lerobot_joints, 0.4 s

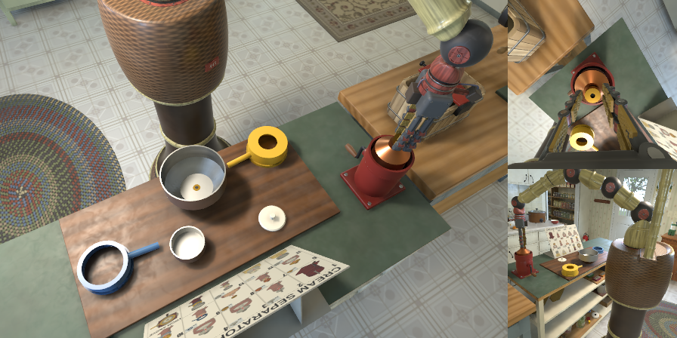R joints -5 58 6 58 0 57 151, 814 68 239, -1 0 -100, 55 -83 0, 43. Torso joints 463. Base. Camera 847 -585 907, -32 42 -85, 76 64 3
{"j1.pos": -4.9, "j2.pos": 58.2, "j3.pos": 6.3, "j4.pos": 58.2, "j5.pos": -0.1, "j6.pos": 57.4, "j7.pos": 151.3, "grip.pos": 33, "t1.pos": 463.5, "forward.pos": 0.0, "left.pos": 0.0, "turn_left.pos": 0.0}

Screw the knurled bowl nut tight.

{"j1.pos": -4.9, "j2.pos": 57.4, "j3.pos": 7.1, "j4.pos": 58.5, "j5.pos": 0.0, "j6.pos": 56.8, "j7.pos": 103.6, "grip.pos": 33, "t1.pos": 463.5, "forward.pos": 0.1, "left.pos": 0.1, "turn_left.pos": 0.0}
